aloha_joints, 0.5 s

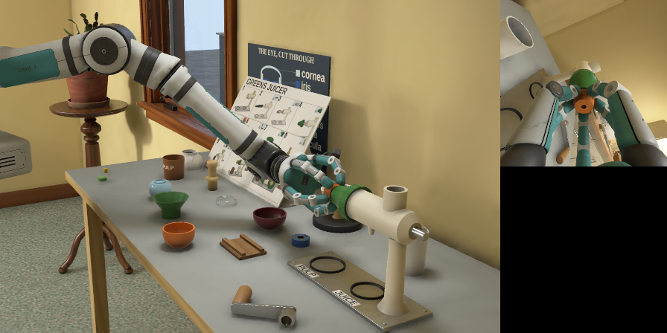R joints 49 68 63 -112 67 -150, 426 -745 160, -31 -95 0, -91 29 28, 28, tips 0 -21 147, 20 -6 146, 13 18 147, -14 19 147, -21 -6 147. Torso joints 698. Base. Camera -477 -1385 532, 70 66 -28, 69 -73 0
[0.852, 1.191, 1.105, -1.953, 1.177, -2.619, 0.18, 0.000, -0.021, 0.147, 0.020, -0.006, 0.146, 0.013, 0.018, 0.147, -0.014, 0.019, 0.147, -0.021, -0.006, 0.147, 0.698, 0.000, 0.000, 0.000]

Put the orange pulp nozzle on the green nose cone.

[0.858, 1.195, 1.100, -1.965, 1.174, -1.578, 0.09, 0.000, -0.008, 0.141, 0.007, -0.003, 0.139, 0.002, 0.005, 0.139, -0.003, 0.004, 0.138, -0.005, -0.002, 0.139, 0.698, 0.000, 0.000, 0.000]
